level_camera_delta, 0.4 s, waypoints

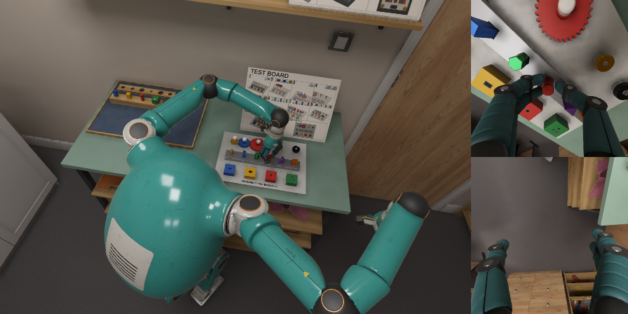R 448 811 300, 0 100 0, 17 0 98, 126, tips 0 -75 146, 12 74 147, -12 74 147. L 202 965 731, 0 100 -1, 84 0 54, 15, tips 0 17 145, 12 -15 147, -12 -16 146. Base. Camera 1824, 4 80 60, 100 -5 0

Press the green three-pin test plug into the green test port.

R500500500i500500500m500500500 L500500500500500500529t500513500i500485500m500486500 B500500500
